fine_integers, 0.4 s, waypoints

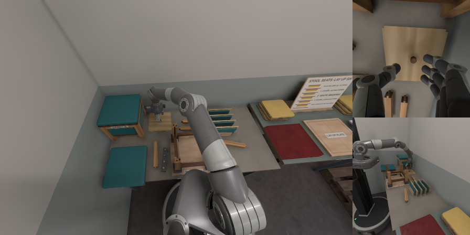R 558 524 89, 0 0 -100, 92 40 0, 54, tips 0 -40 176, 30 38 178, 0 37 178, -30 38 178. Base. Head 19 55. Camera 9 180 962, 55 18 -82, 32 -95 0
55756,52381,8857,17272,26239,9,5357,0,-3961,17598,3034,3766,17832,0,3725,17805,-3035,3781,17825,0,0,0,3243,9528

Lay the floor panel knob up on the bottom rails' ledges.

56559,52601,5400,17286,26218,46,4317,0,-3461,17598,3034,3266,17832,0,3226,17805,-3034,3281,17825,5,1,-1,3243,9528
